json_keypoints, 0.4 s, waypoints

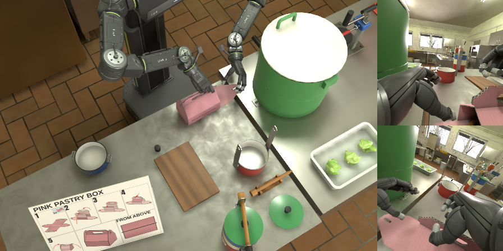R 492 -53 147, 10 33 -94, 99 -10 7, 20, tips 14 17 90, 14 62 91, 5 37 62, -8 34 55, -18 33 50. L 529 39 110, 27 -76 -59, -95 -10 -31, 70, tips 13 2 105, 18 -81 106, 4 -81 105, -11 -81 102, -23 -81 89. Base. Camera 1170 -662 1628, -36 26 -90, 61 79 -1
{"right": {"points": [479.4, -92.7, 259.6, 471.9, -51.0, 145.6, 511.2, -55.1, 148.4], "thumb": [14.0, 17.0, 90.3], "index": [13.8, 61.8, 91.4], "middle": [5.3, 36.6, 62.2], "ring": [-8.1, 33.9, 55.4], "little": [-18.0, 33.1, 50.0]}, "left": {"points": [496.0, 130.4, 180.3, 485.7, 34.3, 96.0, 571.4, 43.3, 123.8], "thumb": [12.8, 2.3, 104.7], "index": [17.8, -80.9, 105.7], "middle": [3.7, -80.7, 105.4], "ring": [-10.9, -81.0, 102.4], "little": [-22.9, -81.1, 89.0]}, "base": [0.0, 0.0, 0.000]}

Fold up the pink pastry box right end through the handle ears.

{"right": {"points": [479.7, -94.3, 255.1, 475.6, -53.0, 141.3, 508.1, -56.4, 143.6], "thumb": [14.0, 22.0, 90.3], "index": [13.8, 56.8, 91.4], "middle": [5.3, 36.2, 62.3], "ring": [-8.7, 33.9, 55.6], "little": [-17.8, 33.1, 50.1]}, "left": {"points": [496.1, 129.6, 180.3, 486.0, 33.5, 96.2, 571.4, 42.5, 123.9], "thumb": [12.8, 2.2, 104.7], "index": [17.8, -81.4, 105.7], "middle": [3.8, -80.9, 105.4], "ring": [-10.9, -81.2, 102.3]}, "base": [0.0, -0.2, 0.000]}
